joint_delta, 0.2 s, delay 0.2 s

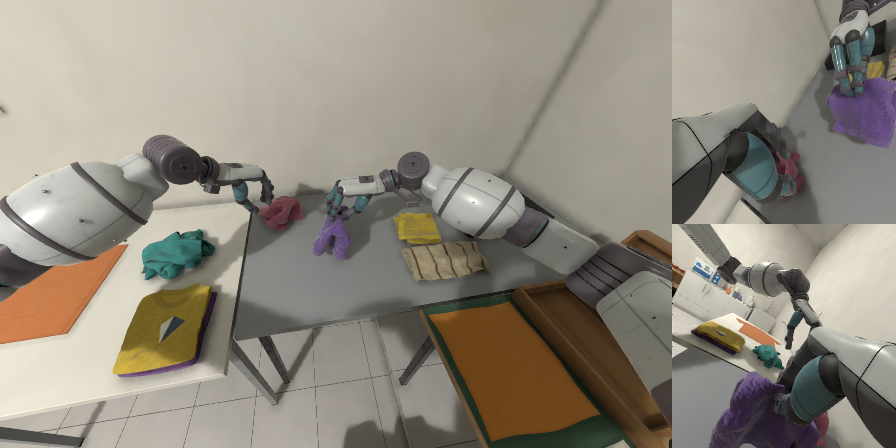R joints 79 50 -55 96 122 -52 -60, 724 -103 980, 7 50 -86, 13 85 51, 4, tips 22 39 153, 30 63 155, 11 64 157. L joints 90 48 -61 103 71 -55 5, 788 116 1007, 13 -12 -98, -70 69 -18, 25, tips 22 -35 153, 30 -81 154, 6 -80 154. Torso joints 451. Base. Head -10 42. Camera 213 -15 1415, 73 -13 -67, -17 -98 0

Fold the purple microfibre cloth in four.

R485501517501516516488496t504537485i498475488m497485491 L500500500500500500500499t500500500i500500500m500499500 B500500500 E500500
